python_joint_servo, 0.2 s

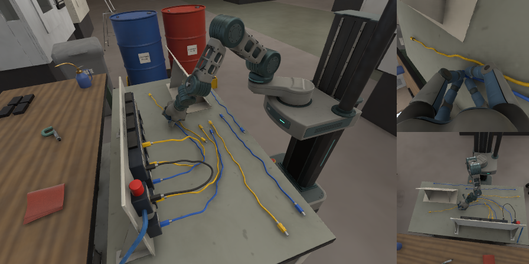R joints 37 -52 45 107 40 16 -70, 633 -193 32, 27 -57 -77, 40 80 -45, 7, tips 0 -6 157, 20 0 156, 0 19 157, -12 0 158. Torso joints 584. Base. Camera 693 653 632, -18 -74 -65, -96 28 -6
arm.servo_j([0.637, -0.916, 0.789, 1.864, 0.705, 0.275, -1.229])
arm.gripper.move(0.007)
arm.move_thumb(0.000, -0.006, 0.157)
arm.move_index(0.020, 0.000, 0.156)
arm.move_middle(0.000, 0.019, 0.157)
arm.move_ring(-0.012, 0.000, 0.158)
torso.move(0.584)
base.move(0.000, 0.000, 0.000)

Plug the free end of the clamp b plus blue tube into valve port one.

arm.servo_j([0.636, -0.915, 0.751, 1.873, 0.711, 0.298, -1.248])
arm.gripper.move(0.000)
arm.move_thumb(0.000, 0.004, 0.151)
arm.move_index(0.005, 0.000, 0.149)
arm.move_middle(0.000, 0.005, 0.150)
arm.move_ring(0.007, 0.000, 0.147)
